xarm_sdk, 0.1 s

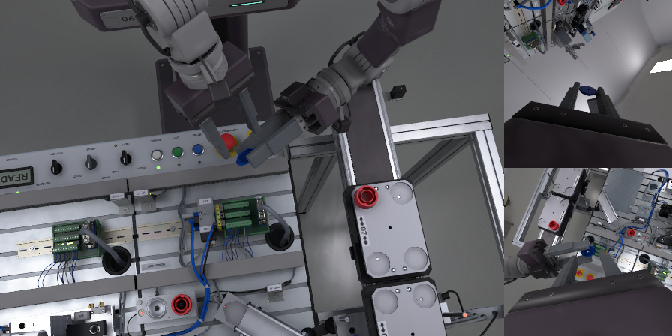R 422 41 361, 35 22 -91, 54 -84 0, 50. L 437 57 314, 53 -85 0, 54 34 77, 39. Camera 680 29 1114, -26 3 -96, 14 99 0
right.set_servo_cartesian([422.1, 40.8, 361.0, 179.7, -24.8, 33.0])
right.set_gripper_position(383)
left.set_servo_cartesian([437.3, 56.9, 314.0, 89.9, 39.6, 32.0])
left.set_gripper_position(299)

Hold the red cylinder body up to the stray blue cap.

right.set_servo_cartesian([422.7, 41.2, 360.5, 179.7, -24.7, 33.0])
left.set_servo_cartesian([437.6, 57.0, 314.0, 89.8, 13.0, 32.0])
left.set_gripper_position(1)
